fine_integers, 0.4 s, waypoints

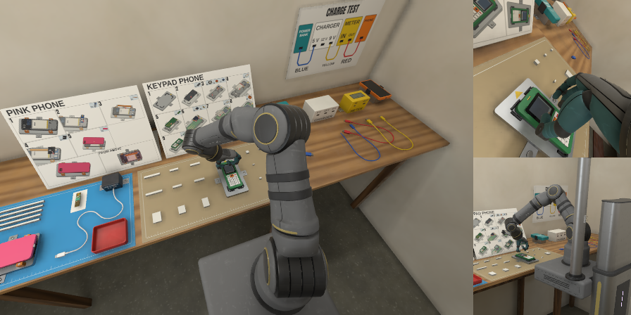R 471 5 42, 0 0 -100, 0 -100 0, 20, tips 14 17 91, 14 62 91, 5 37 63. Base. Camera 12 134 692, 59 -21 -78, -33 -94 0
47087,512,4235,31397,24,43,1950,1400,1718,9052,1387,6171,9144,502,3686,6264,0,0,0

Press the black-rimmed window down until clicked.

44248,-2835,10377,31389,21,39,3172,1228,880,9105,1287,6971,9144,501,3688,6276,1,-1,0
